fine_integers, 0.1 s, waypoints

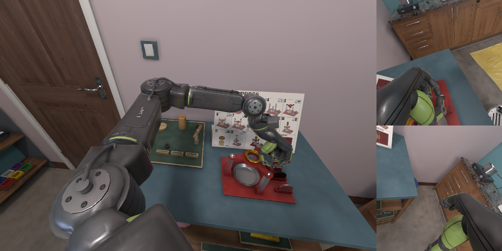R 423 -295 251, 0 0 -100, 100 0 0, 96, tips 15 -12 123, 21 106 124, 4 106 125, -13 107 122, -28 104 102. L 473 113 170, -32 -23 -92, -72 69 8, 0, tips 18 -38 106, 19 -53 107, 7 -44 67, -10 -41 60, -21 -40 55. Base. Head 51 38. Camera 77 66 573, 50 61 -62, 77 -63 0
42287,-29521,25120,-22204,-22198,3,9600,1495,-1202,12307,2111,10564,12424,395,10632,12533,-1254,10668,12163,-2815,10435,10223,47274,11323,16997,11033,-25099,1160,0,1796,-3762,10555,1911,-5262,10713,657,-4386,6741,-964,-4111,5989,-2118,-4024,5468,0,0,0,8864,6647

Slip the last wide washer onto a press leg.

42290,-29568,25089,-22211,-22204,0,9600,1492,-1200,12307,2112,10562,12425,393,10631,12533,-1256,10666,12164,-2816,10434,10224,47170,12093,18689,11086,-25060,1331,27,1801,-3831,10485,1911,-5062,10713,653,-4403,6679,-971,-4108,5981,-2148,-4031,5414,57,-47,-10,8793,6649
